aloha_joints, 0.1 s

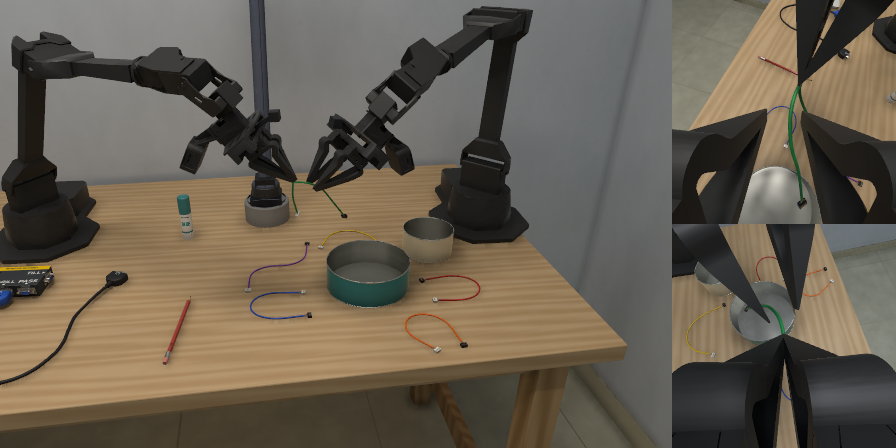R joints 57 23 65 21 57 147, 329 55 233, 6 64 -77, 100 -9 0, 0. L joints 45 -6 109 34 39 136, 329 101 223, 20 -70 -69, -94 -33 6, 26. Camera 1145 66 566, -89 7 -46, 8 100 0
[0.783, -0.100, 1.905, 0.596, 0.679, 2.368, 0.40, 0.995, 0.402, 1.139, 0.360, 0.997, 2.557, 0.00]

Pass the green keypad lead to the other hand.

[0.790, -0.091, 1.899, 0.579, 0.674, 2.380, 0.40, 0.995, 0.401, 1.139, 0.360, 0.997, 2.557, 0.00]
